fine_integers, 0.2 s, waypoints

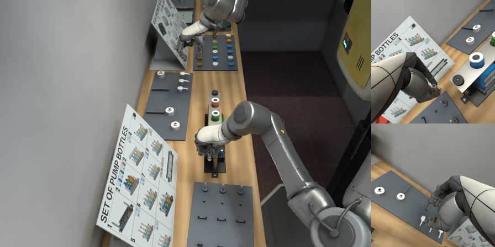R 601 -302 1082, 0 0 -100, 100 0 0, 33, tips 15 26 134, 26 75 135, 7 75 135, -11 44 71. L 531 142 1005, 2 -1 -100, -97 26 -2, 1, tips 16 -37 134, 17 -61 136, 7 -48 71, -11 -45 62. Base. Camera 550 769 1760, 6 -71 -70, -100 -4 -4
60099,-30193,108211,-22185,-22197,-42,3289,1455,2595,13379,2555,7480,13502,734,7529,13534,-1082,4377,7093,53116,14201,100469,-19088,24851,-245,91,1633,-3719,13440,1727,-6062,13562,699,-4797,7070,-1072,-4483,6170,0,0,0

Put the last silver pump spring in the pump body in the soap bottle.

60079,-30192,108223,-22188,-22204,-42,3342,1463,2544,13382,2554,7480,13500,733,7527,13537,-1079,4334,7013,52375,10239,103490,-19038,24788,-218,0,1735,-4625,13127,1827,-5171,13264,699,-4797,6770,-1072,-4583,6070,3,5,1
